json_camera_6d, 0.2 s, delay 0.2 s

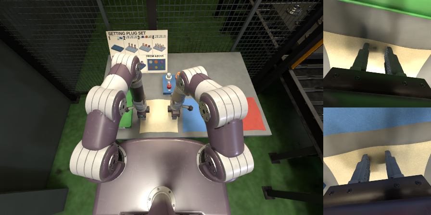R 84 51 963, 0 45 89, 2 89 -45, 36. L -121 55 961, 0 45 89, -2 -89 45, 37. Base. Head 0 63. Camera 896, 0 -45 -89
{"right": {"position": [0.084, 0.051, 0.963], "rotation": [1.000, -0.023, 0.009, 0.024, 0.894, -0.448], "gripper": 0.036}, "left": {"position": [-0.121, 0.055, 0.961], "rotation": [-1.000, 0.014, -0.008, -0.016, -0.895, 0.446], "gripper": 0.037}, "base": [0.000, 0.000, 0.000], "head": [0.000, 1.101]}

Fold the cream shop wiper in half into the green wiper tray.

{"right": {"position": [0.084, 0.051, 0.966], "rotation": [1.000, -0.019, 0.016, 0.024, 0.898, -0.440], "gripper": 0.032}, "left": {"position": [-0.121, 0.056, 0.964], "rotation": [-1.000, 0.015, -0.009, -0.017, -0.895, 0.446], "gripper": 0.031}, "base": [0.000, 0.000, 0.000], "head": [-0.001, 1.101]}
